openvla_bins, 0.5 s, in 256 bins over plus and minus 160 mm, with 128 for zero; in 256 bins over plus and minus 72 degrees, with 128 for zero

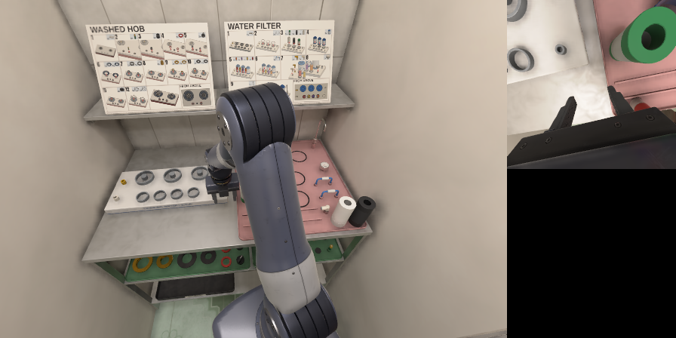R -108 113 782, -2 66 75, 98 -12 13, 61. Base. Camera 738, 0 -71 -70

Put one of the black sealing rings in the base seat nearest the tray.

221 125 138 133 122 124 141 128 128 128
